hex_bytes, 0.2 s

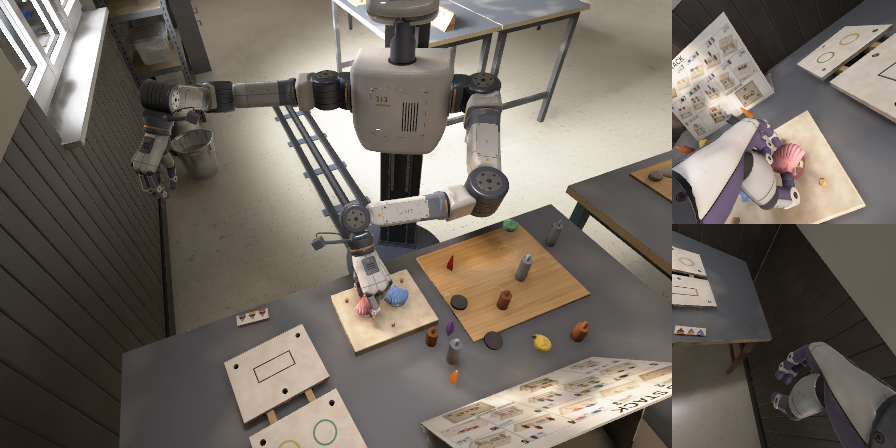R -474 600 749, 0 100 0, -42 0 -91, 18, tips 15 30 124, 24 63 125, 7 64 125, -10 41 66, -22 39 60. L 9 830 534, -5 100 -8, -40 5 91, 26, tips 17 -21 106, 15 -79 111, 6 -45 63, -10 -43 56, -22 -41 51. Base. Camera 878, -6 71 70, 100 8 0

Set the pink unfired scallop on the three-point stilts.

800800800800800800CFB8008008008008008008008008008008008008008008007F080584A82E8187ECE29800800800800800800800800800800800800800800800800800800
